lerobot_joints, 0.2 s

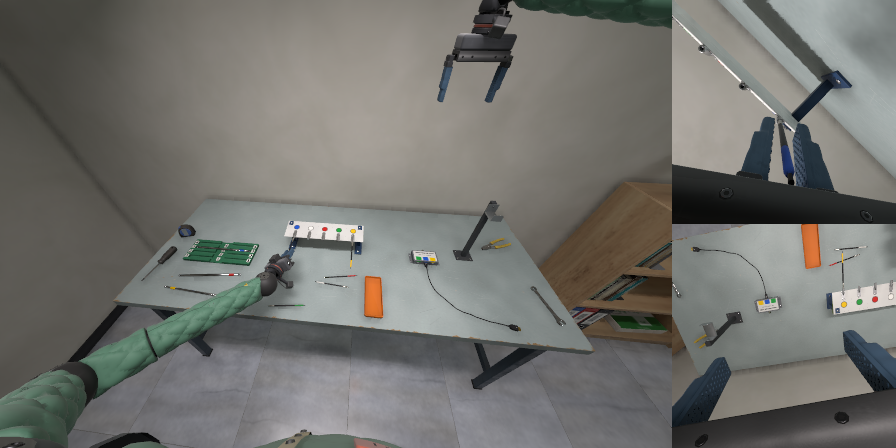R joints 124 47 -107 92 -67 97 -136, 800 -296 742, 0 0 -100, 0 100 0, 110. L joints 20 45 -52 101 -39 -31 122, 799 242 117, 95 -20 -23, 5 85 -52, 20. Torso joints 915. Camera 148 4 881, 74 3 -67, 4 -100 0
{"right_j1.pos": 124.0, "right_j2.pos": 46.7, "right_j3.pos": -107.1, "right_j4.pos": 92.2, "right_j5.pos": -67.2, "right_j6.pos": 97.2, "right_j7.pos": -136.4, "right_grip.pos": 100, "left_j1.pos": 19.5, "left_j2.pos": 44.8, "left_j3.pos": -52.0, "left_j4.pos": 100.8, "left_j5.pos": -39.3, "left_j6.pos": -31.3, "left_j7.pos": 121.5, "left_grip.pos": 18, "t1.pos": 914.8}

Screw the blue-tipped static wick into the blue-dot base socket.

{"right_j1.pos": 124.0, "right_j2.pos": 46.7, "right_j3.pos": -107.1, "right_j4.pos": 92.2, "right_j5.pos": -67.2, "right_j6.pos": 97.3, "right_j7.pos": -136.4, "right_grip.pos": 100, "left_j1.pos": 12.5, "left_j2.pos": 38.5, "left_j3.pos": -43.5, "left_j4.pos": 98.6, "left_j5.pos": -58.6, "left_j6.pos": -32.9, "left_j7.pos": 132.9, "left_grip.pos": 0, "t1.pos": 914.7}
